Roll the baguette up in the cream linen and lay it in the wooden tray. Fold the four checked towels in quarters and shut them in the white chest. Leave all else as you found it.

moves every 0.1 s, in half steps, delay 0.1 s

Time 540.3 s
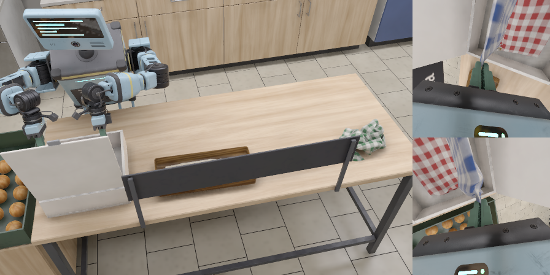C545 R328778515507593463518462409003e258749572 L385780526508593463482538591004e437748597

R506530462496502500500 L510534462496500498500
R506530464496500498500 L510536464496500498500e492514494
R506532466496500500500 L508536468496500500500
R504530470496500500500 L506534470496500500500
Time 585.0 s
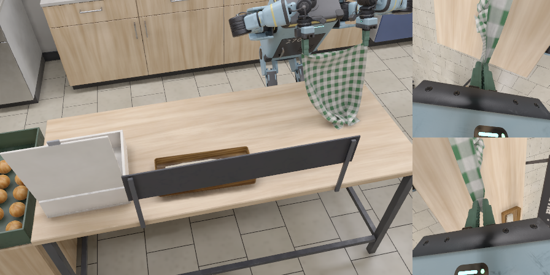C545 R607760646508592461518460410008e531739681 L679760661508592462482539590003e738738719

B501498500
B502496500
B501493500
B500491500
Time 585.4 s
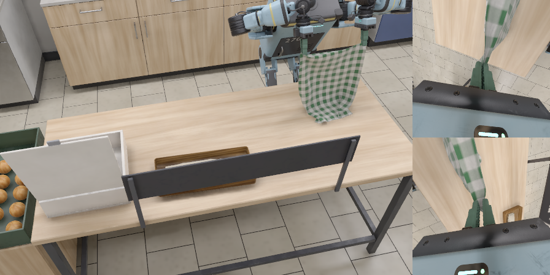C545 R606761648508592462518461410008e529739683 L678761662507592462483538591003e737738721

B499489500
B499487500
B500485501
B500483501
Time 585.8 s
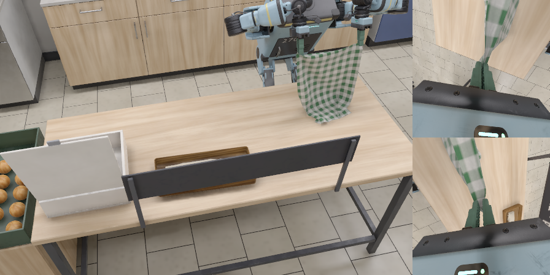C545 R601761648508592462518461410008e525739682 L673761662507592462483539591003e732738720

B500481500
B500478500
B500476500
B500475500
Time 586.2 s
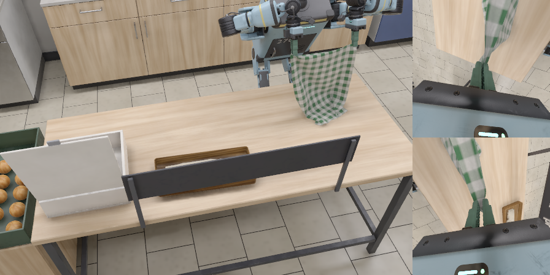C545 R593761646508592462518461410008e517739680 L665761660507592462482539590003e724738718

B500473500
B500471501
B500469501
B500469501
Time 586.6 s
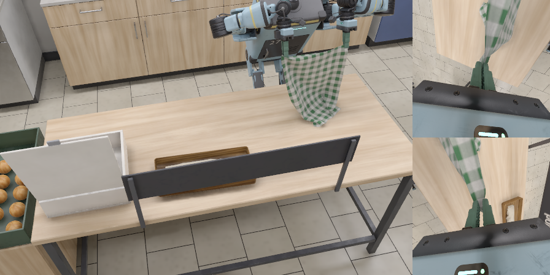C545 R582761644508592462518461410008e505739678 L654761658507592462482539590003e713738716

B500468500
B500466500
B500464500
B500463501
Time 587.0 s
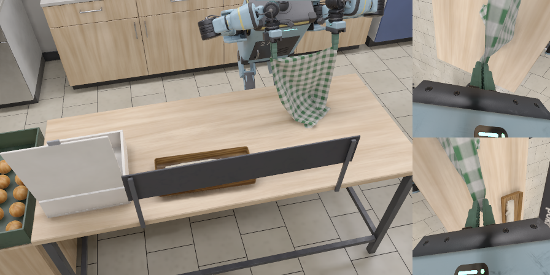C545 R570761641508592462518461410008e492739675 L642761656507592462482539590003e699738713

B500462501
B500462501
B500461500
B500461500
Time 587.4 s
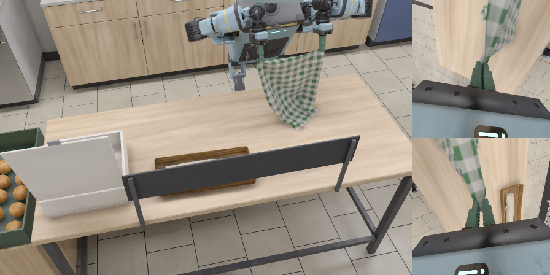C545 R552761637508592462518461410008e476739671 L624761652508592462482539590003e683738710

B500461501
B500460501
B500460501
B500460500
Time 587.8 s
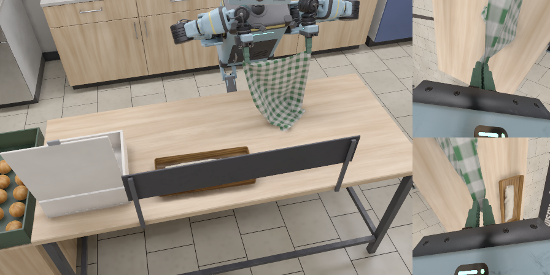C545 R535761634508592462518461410008e459739667 L607761649508592462482539590003e666738707

B500459500
B500460501
B500461501
B500461501
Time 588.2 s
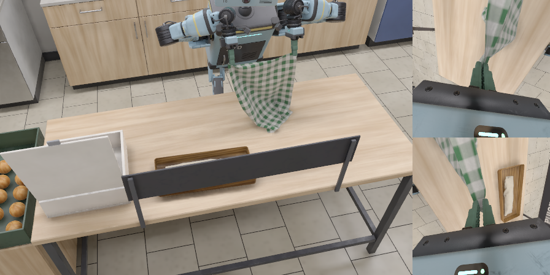C545 R518761630508592462518461410008e442739664 L590761645508592462482539590003e649738704

B500461500
B500462500
B500464500
B500465501
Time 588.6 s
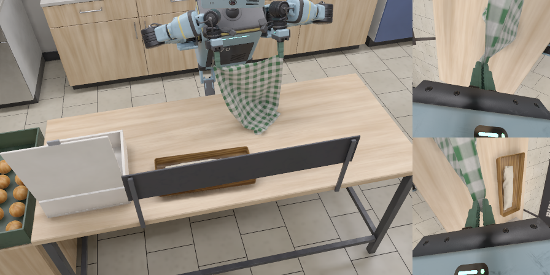C545 R501761627508592462519461410008e425739660 L574761642508592462482539590003e632738700

B500466501
B500467501
B500468500
B500470500
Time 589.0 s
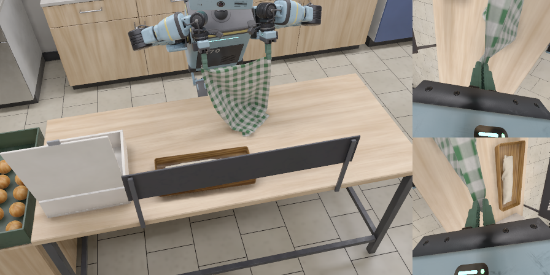C545 R489761624508592462519461410008e411739657 L561761639508592462481539590003e618738697

B500472500
B500473501
B500475501
B500476500
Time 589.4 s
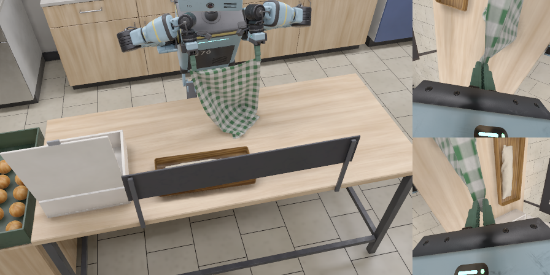C545 R475761621509592462519461410008e399739654 L547761636508592462481539590003e605738695

B500478500
B500481500
B500483501
B500485501
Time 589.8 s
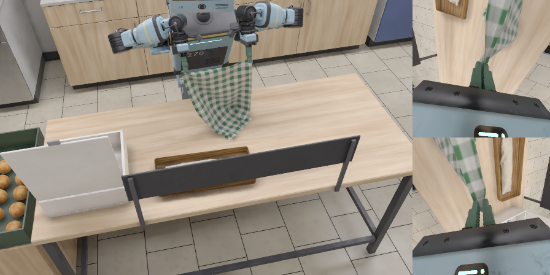C545 R465761619509592462519461410008e389739652 L538761634508592462481539590003e596738693

B500487500
B500489500
B500492500
B500494500
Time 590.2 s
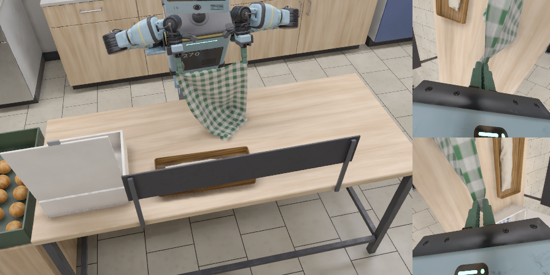C545 R460761617509592462519461410008e384739650 L532761633508592462481539590003e590738692

B500496500
hold
hold
hold
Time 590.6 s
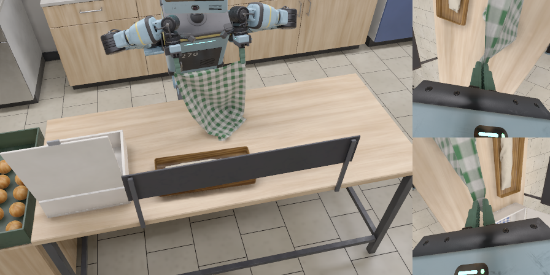C545 R458761617509592462519461410008e382739650 L530761632508592462481539590003e589738691

hold
hold
hold
hold
